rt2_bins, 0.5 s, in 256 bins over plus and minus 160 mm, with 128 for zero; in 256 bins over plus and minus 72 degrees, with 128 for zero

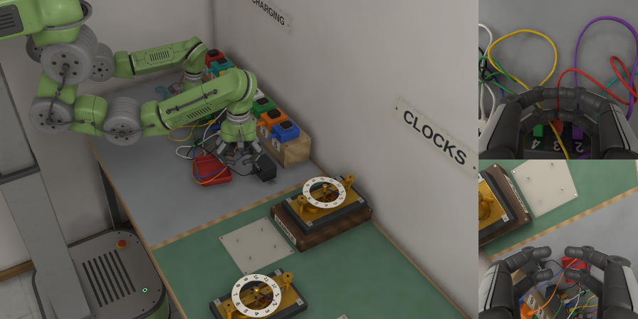R 428 -360 982, 0 0 -100, -92 40 0, 17, tips 19 -16 131, 18 17 130, -18 16 131, -18 -16 131. L 477 72 824, -15 -7 -99, 1 100 -7, 0, tips 19 5 129, 18 -4 129, -18 -8 131, -18 8 131. Base. Camera -88 -1292 1966, 36 64 -68, 87 -49 -1

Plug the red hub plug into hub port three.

0 128 128 128 128 128 128 220 128 128 128 128 128 128 128 128 128 128 128 128 132 128 126 128 128 128 255 128 128 128 128 128 128 128 128 128 128 128 128 128 128 128
